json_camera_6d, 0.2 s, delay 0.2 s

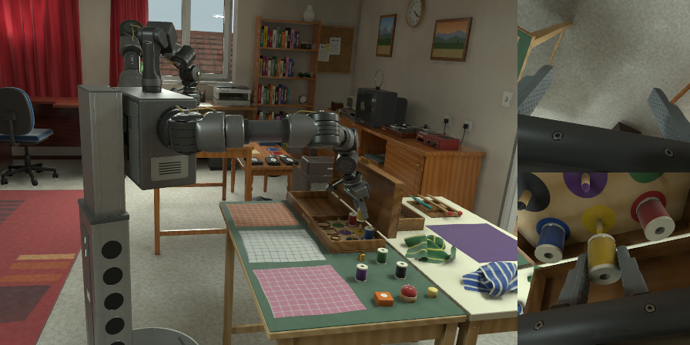R 369 146 1584, 33 89 33, -20 -27 94, 31. L -307 -229 1974, -5 96 27, -51 -25 82, 110. Base. Camera 642, 5 -96 -27
{"right": {"position": [0.369, 0.146, 1.584], "rotation": [-0.922, 0.375, -0.092, -0.204, -0.272, 0.940], "gripper": 0.031}, "left": {"position": [-0.307, -0.229, 1.974], "rotation": [-0.856, 0.096, -0.507, -0.514, -0.255, 0.819], "gripper": 0.110}, "base": [0.000, 0.000, 0.000]}

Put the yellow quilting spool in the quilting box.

{"right": {"position": [0.369, 0.153, 1.586], "rotation": [-0.921, 0.378, -0.090, -0.204, -0.274, 0.940], "gripper": 0.025}, "left": {"position": [-0.307, -0.229, 1.973], "rotation": [-0.857, 0.097, -0.507, -0.514, -0.255, 0.819], "gripper": 0.110}, "base": [0.000, 0.000, 0.000]}
